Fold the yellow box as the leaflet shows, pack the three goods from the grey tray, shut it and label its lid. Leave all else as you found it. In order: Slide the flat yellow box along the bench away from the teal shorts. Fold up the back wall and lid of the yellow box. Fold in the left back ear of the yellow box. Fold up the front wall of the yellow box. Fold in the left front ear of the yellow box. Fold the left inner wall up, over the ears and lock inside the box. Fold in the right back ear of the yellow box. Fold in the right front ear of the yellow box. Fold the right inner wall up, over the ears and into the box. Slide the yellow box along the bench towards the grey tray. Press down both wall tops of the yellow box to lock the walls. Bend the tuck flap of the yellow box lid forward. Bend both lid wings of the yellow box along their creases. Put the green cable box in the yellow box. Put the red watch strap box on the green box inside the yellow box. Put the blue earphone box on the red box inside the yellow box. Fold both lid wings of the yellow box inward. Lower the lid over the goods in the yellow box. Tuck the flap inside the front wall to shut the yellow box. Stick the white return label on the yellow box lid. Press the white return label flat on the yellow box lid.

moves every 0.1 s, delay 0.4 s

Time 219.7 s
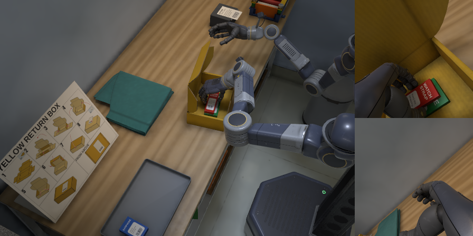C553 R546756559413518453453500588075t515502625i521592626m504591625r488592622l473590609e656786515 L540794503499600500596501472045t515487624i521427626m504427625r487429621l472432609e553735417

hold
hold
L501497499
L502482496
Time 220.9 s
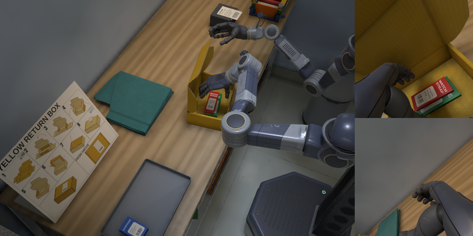C553 R547756559413518453453500588075t515502625i521592626m504591625r488592622l473590609e656786515 L542779494499600500597501477085t515503624i521403625m504404626r487403622l472403606e550728412

L488500452500488500500e499503463
L481501454499487499500e501503464
L475501456499486499500e502501463
L472502457499486500500e504501465
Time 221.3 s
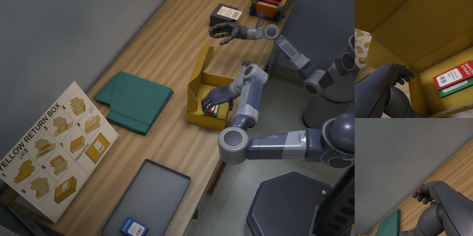C553 R546756559413518453453500588075t515502625i521592626m504591625r488592622l473590609e656786515 L543777472499600501600501490085t515503624i521403625m504404626r487403622l472403606e546729397

L470501458500486500500e506500466
L469501458500486500500e507499469
L469502458500486500500e508500473
L469502458499485500500e508501476
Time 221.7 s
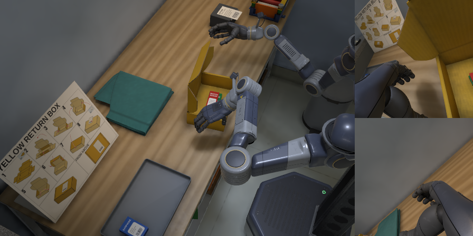C553 R546756559413518453453500588075t515502625i521592626m504591625r488592622l473590609e656786515 L533777452500600500599500511085t515503624i521403625m504404626r487403622l472403606e546729380

L470501458499485501500e509502477
L470501459500486501500e509501479
L469501459500486500500e508499482
L469502458500486500500e507499485
